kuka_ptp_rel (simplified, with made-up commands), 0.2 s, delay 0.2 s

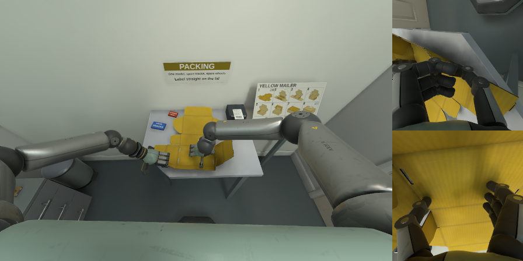R joints 70 16 -108 88 -54 -36 68, 526 -21 824, 34 5 -94, 2 100 6, 102, tips 0 -61 145, 23 59 146, 0 59 147, -23 59 147. L joints 56 56 -95 95 -38 12 31, 443 173 832, -1 -62 -79, 2 79 -62, 0, tips 0 1 145, 23 -11 109, 0 -11 108, -23 -11 108. Torso joints 844. Base. Head 1 53. Camera 125 3 1563, 61 1 -80, 2 -100 0

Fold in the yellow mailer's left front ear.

R: PTP_REL {A1 0.01, A2 0.02, A3 0.00, A4 0.06, A5 -0.01, A6 -0.03, A7 0.03}
R: GRIP(98.5)
L: PTP_REL {A1 0.76, A2 -2.59, A3 0.93, A4 1.45, A5 -1.40, A6 -3.30, A7 3.21}
L: SET_thumb({thumb_x 0.0, thumb_y -0.9, thumb_z -0.8})
